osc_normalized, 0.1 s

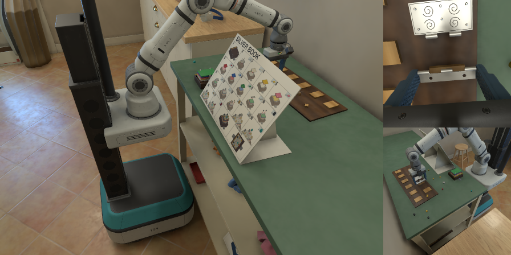R 666 -78 893, 0 -1 -100, -100 -8 0, 80. Base. Camera -38 -1033 1506, 23 73 -64, 95 -31 -1

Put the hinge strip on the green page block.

[-0.091, 0.049, 0.091, 0.000, -0.004, -0.014, -0.30, 0.000, 0.000, 0.000]
